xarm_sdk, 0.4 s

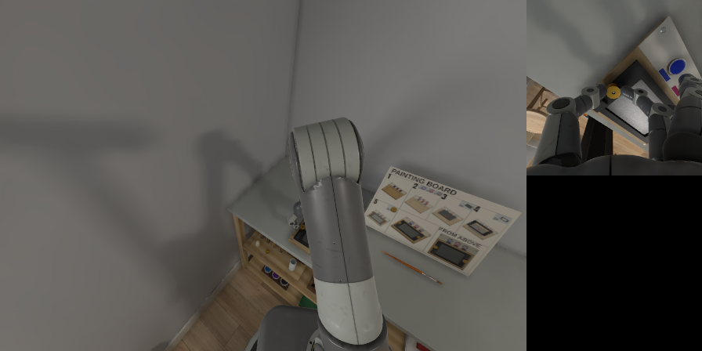R 521 40 48, 1 -2 -100, 21 -98 2, 23, tips 0 -25 175, 30 111 168, 0 21 177, -30 111 168. Base. Camera 23 166 807, 73 9 -68, 12 -99 0
arm.set_servo_cartesian([521.3, 39.8, 48.2, 178.7, 0.0, 12.3])
arm.set_gripper_position(126)
arm.move_thumb(0.0, -24.7, 175.0)
arm.move_index(30.3, 110.7, 167.7)
arm.move_middle(0.0, 21.2, 176.9)
arm.move_ring(-30.3, 110.7, 167.8)
base.move(0.0, 0.0, 0.0)

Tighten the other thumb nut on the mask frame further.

arm.set_servo_cartesian([520.3, 39.7, 47.3, 178.7, -0.1, 5.8])
arm.set_gripper_position(32)
arm.move_thumb(0.0, -15.0, 172.3)
arm.move_index(30.3, 106.0, 170.4)
arm.move_middle(0.0, 5.6, 172.2)
arm.move_ring(-30.3, 105.9, 170.5)
base.move(-0.1, 0.0, 0.0)
